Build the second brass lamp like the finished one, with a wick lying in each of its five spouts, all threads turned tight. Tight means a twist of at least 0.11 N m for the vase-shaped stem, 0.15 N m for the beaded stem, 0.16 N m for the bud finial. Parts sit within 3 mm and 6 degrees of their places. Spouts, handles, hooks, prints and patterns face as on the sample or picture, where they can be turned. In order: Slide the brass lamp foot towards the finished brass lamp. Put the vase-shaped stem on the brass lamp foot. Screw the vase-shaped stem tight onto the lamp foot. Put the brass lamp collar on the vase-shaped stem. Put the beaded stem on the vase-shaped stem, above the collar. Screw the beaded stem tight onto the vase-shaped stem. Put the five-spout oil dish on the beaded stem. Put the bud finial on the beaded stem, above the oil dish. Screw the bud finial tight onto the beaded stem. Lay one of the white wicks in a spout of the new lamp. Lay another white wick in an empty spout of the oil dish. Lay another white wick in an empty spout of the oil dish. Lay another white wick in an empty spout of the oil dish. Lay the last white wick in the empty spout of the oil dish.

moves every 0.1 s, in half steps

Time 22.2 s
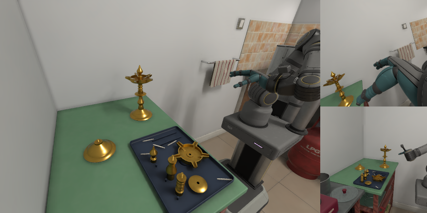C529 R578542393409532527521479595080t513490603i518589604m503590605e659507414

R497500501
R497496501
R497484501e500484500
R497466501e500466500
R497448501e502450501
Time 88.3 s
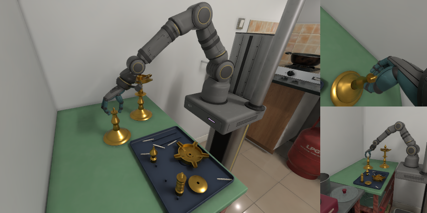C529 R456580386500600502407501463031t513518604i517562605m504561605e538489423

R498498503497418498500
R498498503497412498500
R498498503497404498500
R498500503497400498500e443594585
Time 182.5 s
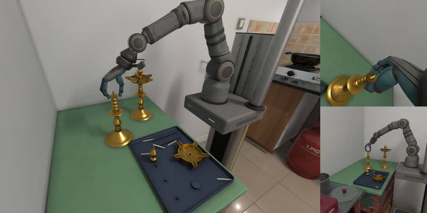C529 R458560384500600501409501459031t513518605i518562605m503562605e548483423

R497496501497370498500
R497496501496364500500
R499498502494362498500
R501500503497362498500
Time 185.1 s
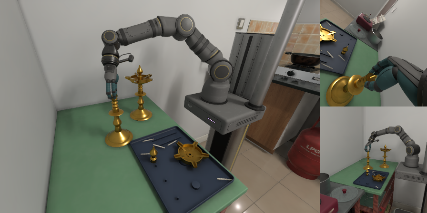C529 R458560384500600500506500400023t513521605i518557606m503557606e529496434

R498498499500636500500
R498498499500636500500
R497498501502632501500
R496496500501622503500
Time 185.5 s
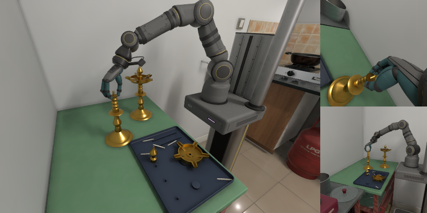C529 R458560384501600500426501433023t513522605i518557606m503557606e544484428

R496496500501614503500
R496496500499612502500
R497496501499614502500
R497496501500622500500
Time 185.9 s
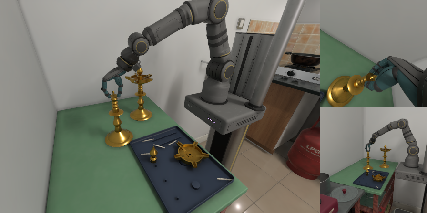C529 R458560384501600499400501493023t513522605i518557606m503557606e551483414

R497496501502630501500t499508498
R497498501502636501500
R499498502503638502500
R501500503502638501500
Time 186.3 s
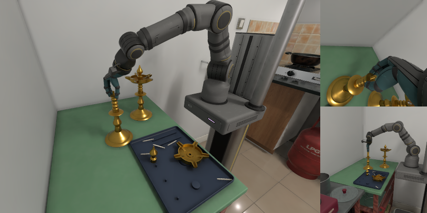C529 R458560384501600499418501557023t512522605i518557606m503557606e548491399

R501500503502636501500
R502500504500628500500
R501500503500612500500
R502500504500576500500
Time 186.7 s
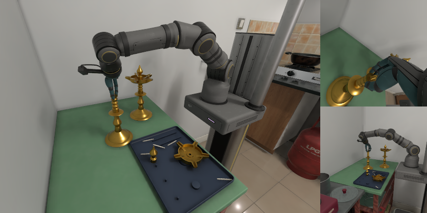C529 R457560384500600500490500599023t512522605i518557606m503557606e534509391

R502498501500540500500
hold
R502498501
hold
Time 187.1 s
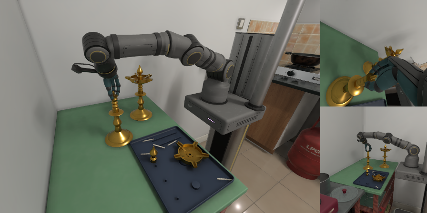C529 R457560384500600500508500600023t512521605i518557606m503557606e529516393

hold
R502498501498498499500t501507499i500496499
R502498501498492499500t500503500i500498500m500499500
R502498501498464499500t500499500i500501500m500501500
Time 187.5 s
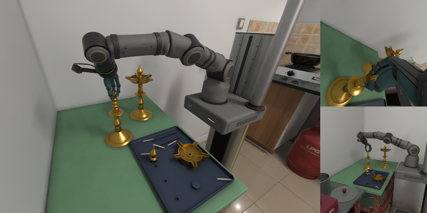C529 R457560384500600500508500600023t513521605i518556606m503557606e529516393

R501498498500430500500i500502500m500502500
R504498498500396500500t499498500i500502500m500503500
R504498498500376500500t499498500i500503500m500503500
R503498499500366500500t499496500i500503500m500503500
